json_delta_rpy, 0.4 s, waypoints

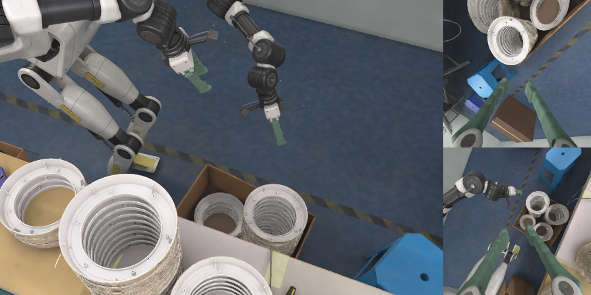R 504 -221 1133, 28 32 -90, 47 -87 -16, 40. L 731 -48 744, 39 -16 -91, -32 90 -30, 40. Camera 765 -948 1926, -15 55 -82, 95 30 2

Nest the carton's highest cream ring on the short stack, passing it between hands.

{"right": {"position": {"x": -0.2, "y": -0.5, "z": -93.7}}, "left": {"position": {"x": 1.0, "y": -0.3, "z": -92.6}, "rotation": {"roll": 0.0, "pitch": -0.1, "yaw": 0.0}}}
